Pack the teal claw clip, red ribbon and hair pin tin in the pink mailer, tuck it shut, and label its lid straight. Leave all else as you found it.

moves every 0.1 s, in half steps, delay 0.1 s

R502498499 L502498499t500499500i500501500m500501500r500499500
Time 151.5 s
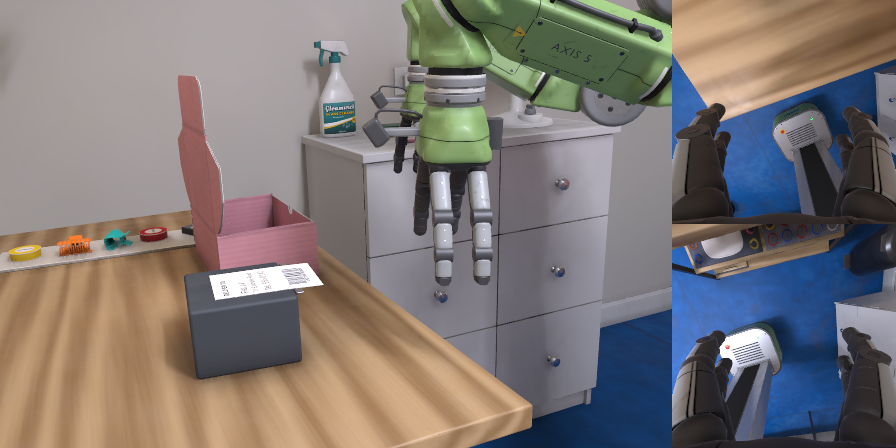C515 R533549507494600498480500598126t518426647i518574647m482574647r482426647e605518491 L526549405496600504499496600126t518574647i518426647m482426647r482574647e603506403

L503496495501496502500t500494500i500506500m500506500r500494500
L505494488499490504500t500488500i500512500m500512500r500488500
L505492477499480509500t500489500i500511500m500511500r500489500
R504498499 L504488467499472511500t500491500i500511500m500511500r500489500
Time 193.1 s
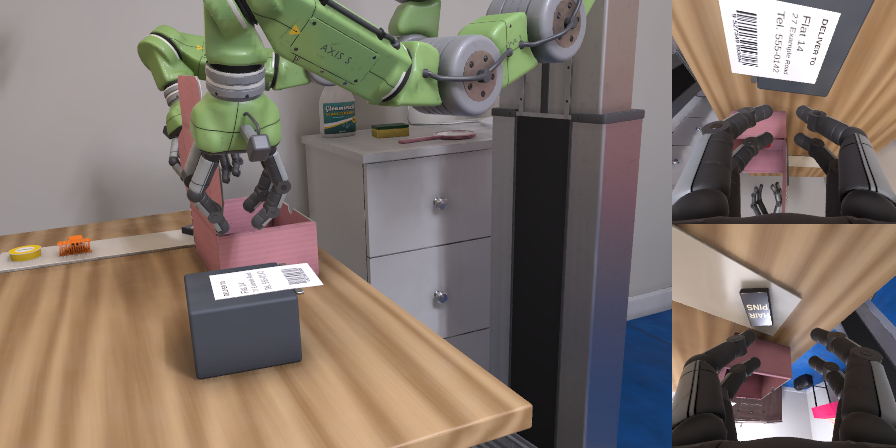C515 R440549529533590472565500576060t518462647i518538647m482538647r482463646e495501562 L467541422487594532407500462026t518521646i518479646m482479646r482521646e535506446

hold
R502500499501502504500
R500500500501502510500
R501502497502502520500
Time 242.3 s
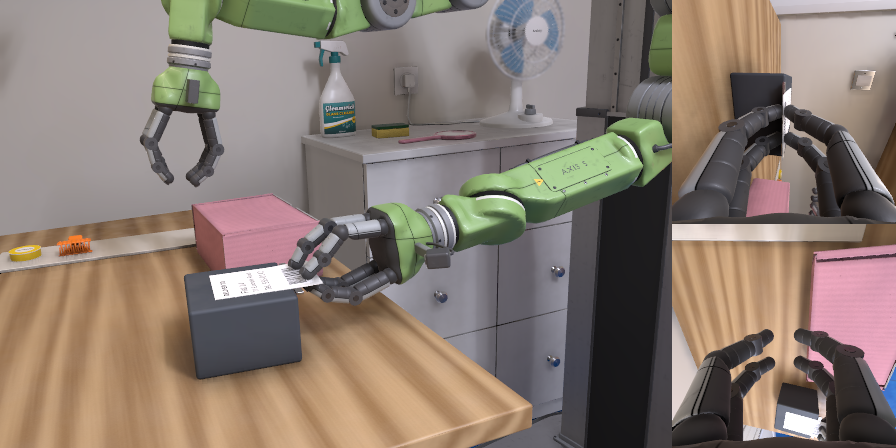C515 R440537468482598492590519538022t518481647i518519647m482519647r482481646e517477514 L488556411409514461487401496000t518507647i518493647m482493647r482507647e614523460

L504478501t500489494i500516491m500515492r500485492
L507468502i500514492r500486493
L509458503501500497500t500490495i500514493r500488494
L511462507
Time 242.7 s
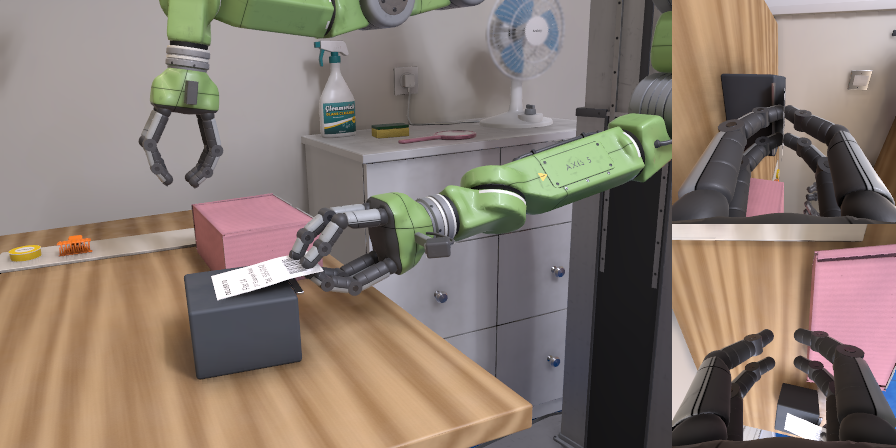C515 R440537468483598493590519538022t518481647i518519647m482519647r482481646e517477514 L488552411409514461486401496000t518505646i518494646m482494646r482505645e615522461

L510462505503500495500
Re497534499 L512458505502498493500e505452503
L514456504501498491500
L519442507503500489500
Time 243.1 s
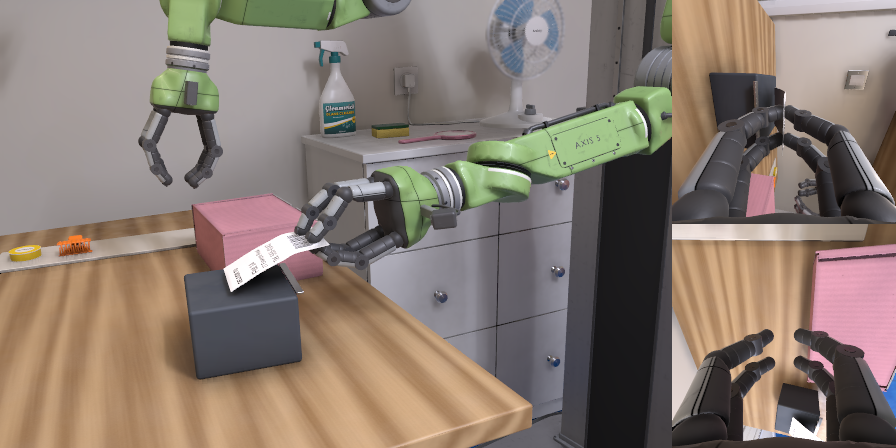C515 R440538468483598492590519538022t518481647i518519647m482519647r482481646e517472513 L490547412409518461483402495000t518505646i518494646m482494646r482505645e616513461

L521414508503500491500
L522416510501500491500
L515438508
L505468503
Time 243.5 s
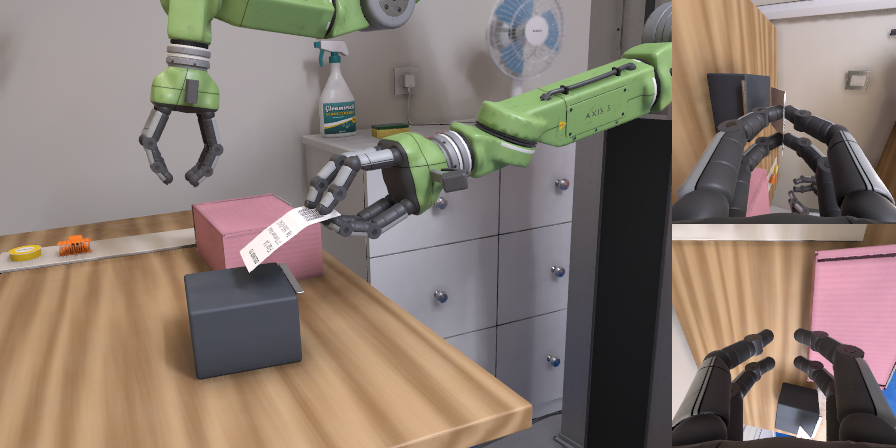C515 R440537468482598492590519538022t518481647i518519647m482519647r482481646e517477514 L493537413411524462477403494000t518505646i518494646m482494646r482505645e618498462

hold
hold
hold
hold
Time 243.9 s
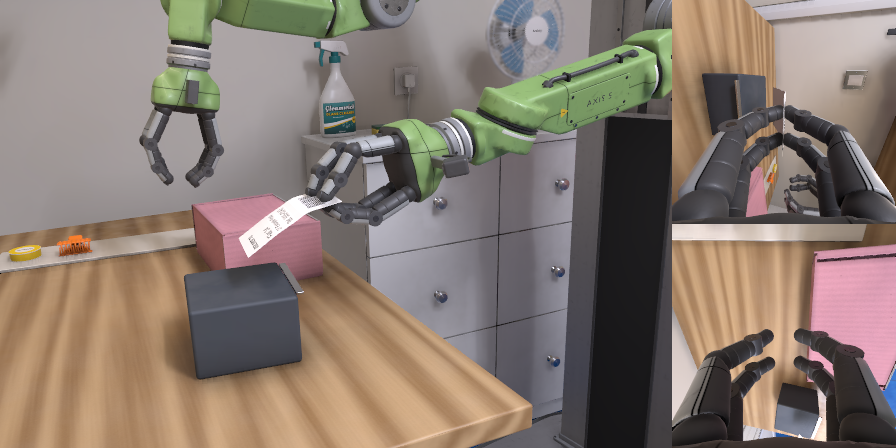C515 R440537468483598492590519538022t518481647i518519647m482519647r482481646e517477514 L493535413411524462476403494000t518505646i518494646m482494646r482505645e618494462

L504494501
hold
L503496501
hold
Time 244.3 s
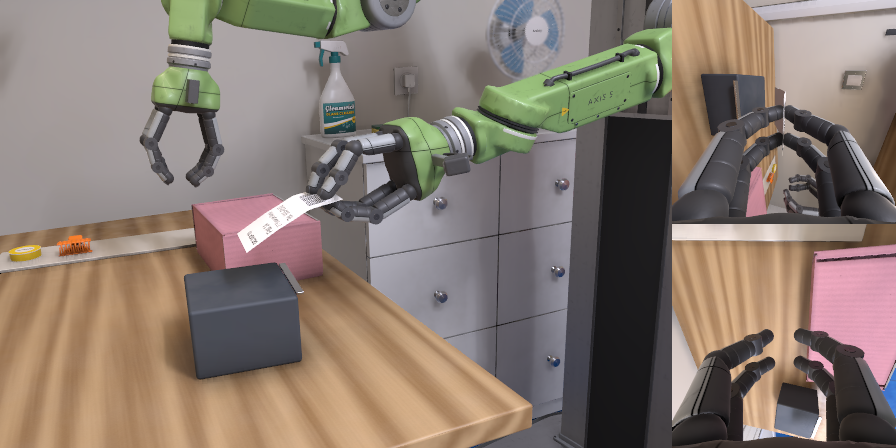C515 R440537468482598492590519538022t518481647i518519647m482519647r482481646e517477514 L494535413411524462477403494000t518505646i518494646m482494646r482505645e618494462

hold
L496498520
L489496545502498499500
L479494574502496499500
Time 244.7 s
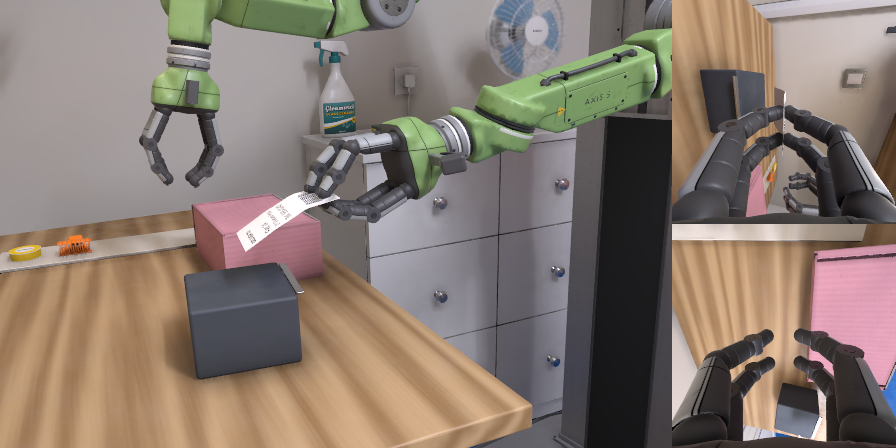C515 R440537468482598492590519538022t518481647i518519647m482519647r482481646e517477514 L493535416411524461477403493000t518505646i518494646m482494646r482505645e618494462

L470494598500494500500
L466496610500494500500
L464496610500494500500
L463498608499494498500
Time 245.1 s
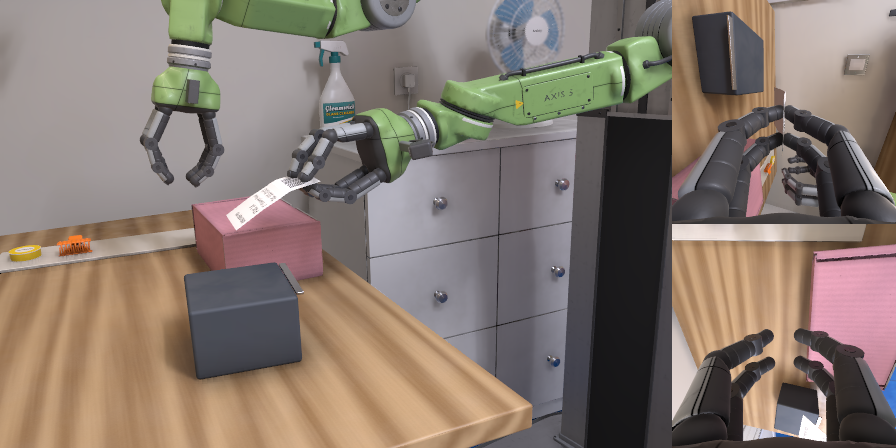C515 R440537468482598492590519538022t518481647i518519647m482519647r482481646e517477514 L486534437413524458477403492000t518505646i518494646m482494646r482505645e616497464

L461498607501494497500
L459500608502494499500
L456502606502494499500
L455502602499494498500
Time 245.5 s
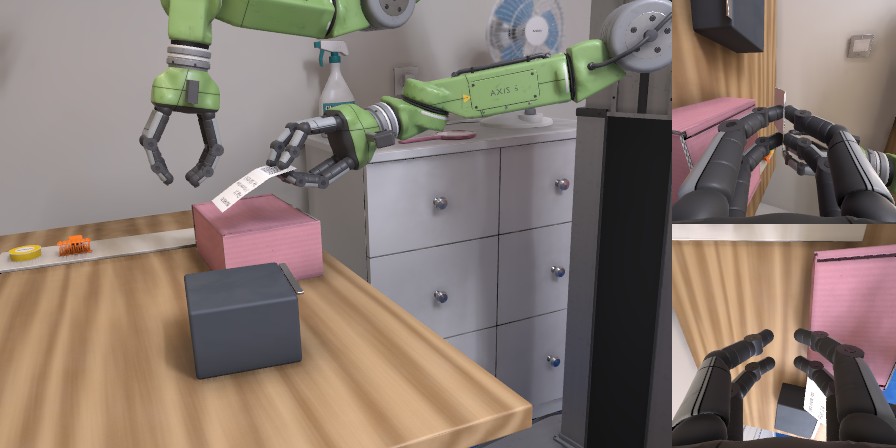C515 R440537468482598492590519538022t518481647i518519647m482519647r482481646e517477514 L477534460415525453477403491000t518505646i518494646m482494646r482505645e604497470

L456502598499496498500
L467502575502498499500
L479500547502498499500
L492500521
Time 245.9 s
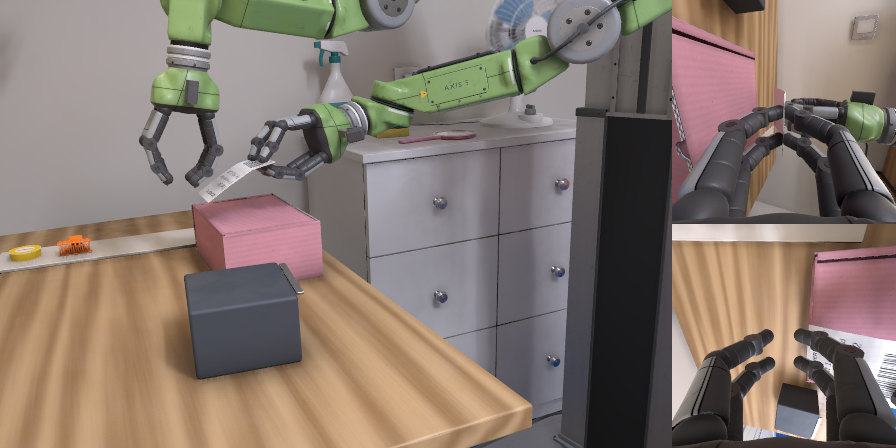C515 R440537469482598492590519538022t518481647i518519647m482519647r482481646e517477514 L468535479417525450477403490000t518505646i518494646m482494646r482505645e589494481

hold
hold
hold
hold
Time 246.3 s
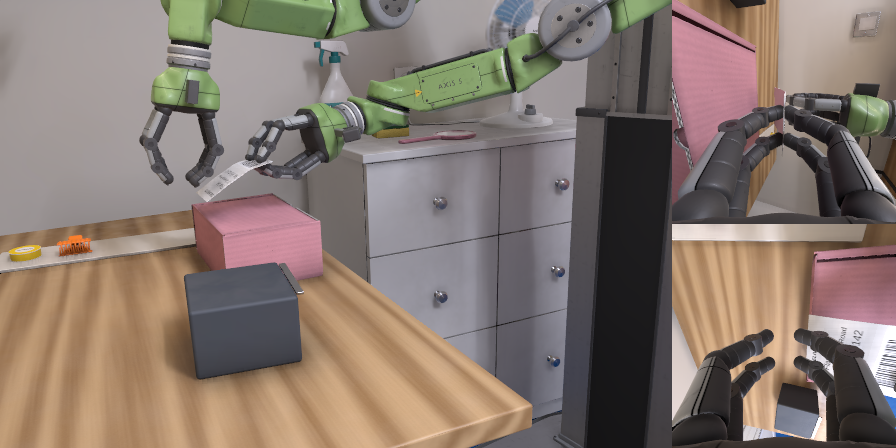C515 R440537468482598492590519538022t518481647i518519647m482519647r482481646e517477514 L468535480417526450476403490000t518505646i518494646m482494646r482505645e587493483

hold
hold
L504500499
hold
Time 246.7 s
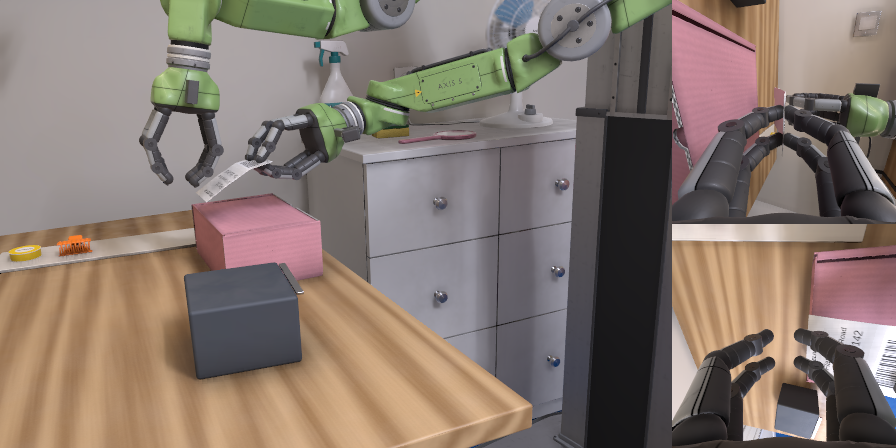C515 R440537469482598492590519538022t518481647i518519647m482519647r482481646e517477514 L468535480417526450476403490000t518505646i518494646m482494646r482505645e587493483

hold
hold
Re495508497 L508512504501500496500e500512500
R506500500 L513528508504498492500
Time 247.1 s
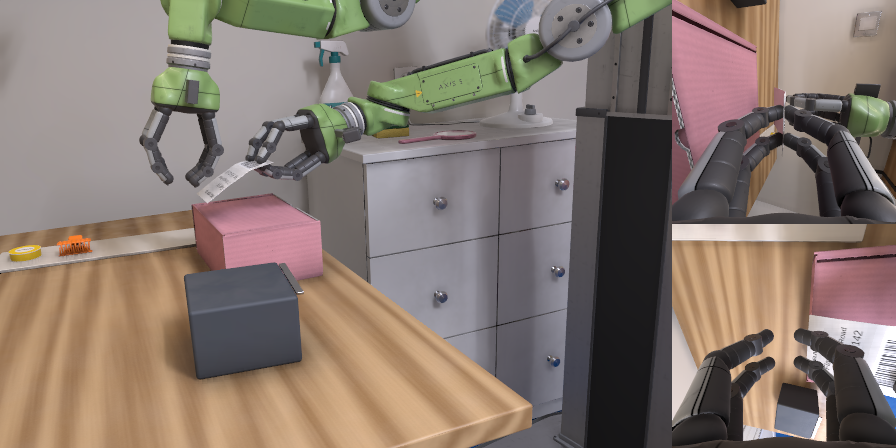C515 R440537468482598492590519538022t518481647i518519647m482519647r482481646e517477514 L468536480417526450476404489000t518505646i518494646m482494646r482505645e587493483

R516510505501500497500 L517534507504498492500
R528518508503500495500 L515532508502498493500m500516492r500489495
R538534513504498492500 L516534505504498492500
R538540515504498492500 L511528503504500492500
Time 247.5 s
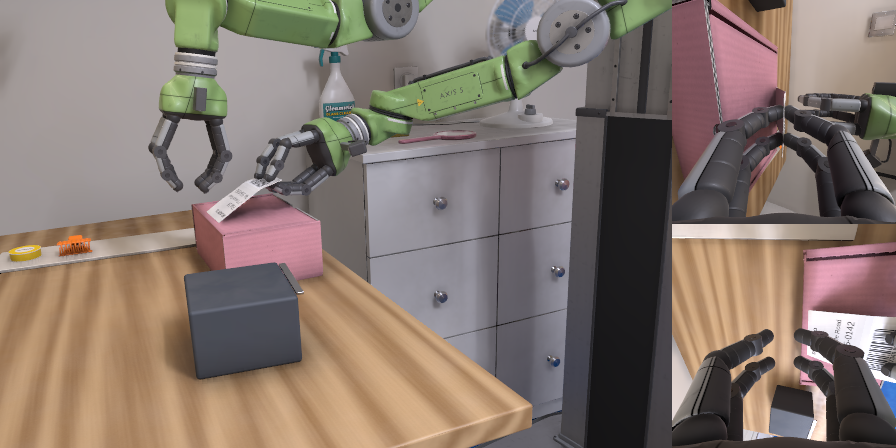C515 R444541470485599494591516539022t518481647i518519647m482519647r482481646e519481514 L471544482420532450470405487000t518505646i518494646m482494646r482506645e587495484

R529542512504500492500 L506516500
R516536505502500493500 L504504499501500497500
R506528500
R504522501
